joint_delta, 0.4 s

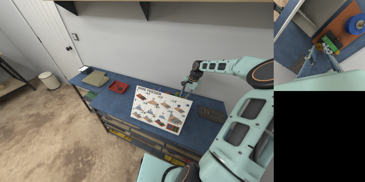R joints 26 49 40 82 -32 62 -130, 598 -6 973, -2 1 -100, 50 86 0, 26. Torso joints 405. Base. Camera -5 165 1543, 65 26 -71, 37 -93 0

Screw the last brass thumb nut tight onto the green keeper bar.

R461569512462447496371476 B500500500
